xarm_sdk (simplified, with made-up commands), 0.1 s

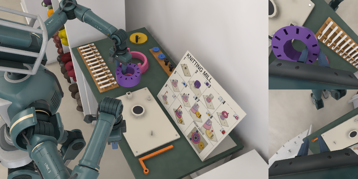R 304 -308 223, 0 1 -100, 23 97 0, 31. L 480 162 115, 0 0 -100, -49 87 0, 31. Base. Camera 184 -861 1143, 23 63 -74, 94 -34 0
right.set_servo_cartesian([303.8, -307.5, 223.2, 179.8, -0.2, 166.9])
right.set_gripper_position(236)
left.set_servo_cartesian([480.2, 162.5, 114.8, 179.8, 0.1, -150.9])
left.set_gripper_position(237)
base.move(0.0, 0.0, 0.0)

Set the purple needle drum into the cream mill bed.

right.set_servo_cartesian([304.0, -307.5, 223.4, 179.7, -0.2, 166.9])
left.set_servo_cartesian([484.5, 107.9, 110.5, 180.1, 0.1, -158.4])
left.set_gripper_position(0)
base.move(-0.1, 0.2, 0.0)
